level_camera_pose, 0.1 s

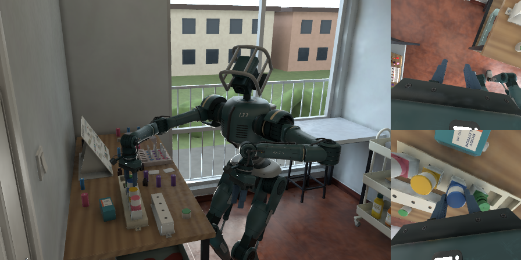R -298 725 1368, 0 100 0, -81 0 58, 40. L 167 656 1079, -16 97 -21, -39 13 91, 40. Base. Camera 853, 0 32 95, 100 -1 0
R425681592500600500419500558040 L542664520484597479461513591040 B500500500

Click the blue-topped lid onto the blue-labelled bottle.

R425682592500600500419500558025
